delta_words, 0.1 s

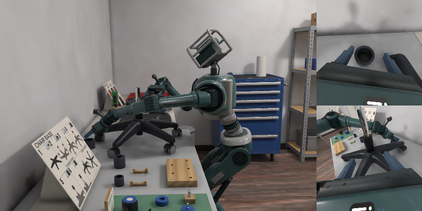R -59 320 1896, -42 37 -83, -89 -1 45, 84. L -417 502 1691, -74 61 27, 35 1 94, 86. Base. Camera 1326, -1 20 98, 100 3 0

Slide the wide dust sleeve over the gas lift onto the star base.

R right 0 L left 1 down 15 near 9 tipaway 0 B500500500
